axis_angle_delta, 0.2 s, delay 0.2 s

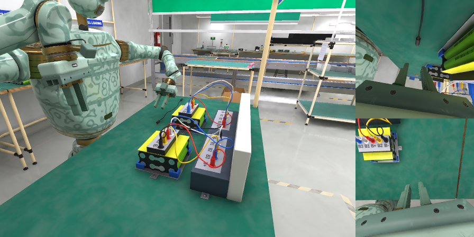R 370 -348 253, 15 2 -99, 19 -98 1, 20. L 374 131 96, -8 -76 -65, 100 -10 -1, 32. Base. Camera 752 -695 431, -29 86 -41, 95 32 1

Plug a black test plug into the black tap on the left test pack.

right position: 0.0 0.0 0.0; rotation: 0.36 0.13 0.92 0.1
left position: -0.7 -0.4 -2.7; rotation: -0.40 -0.14 0.90 1.5
base: 0.0 0.0 0.0
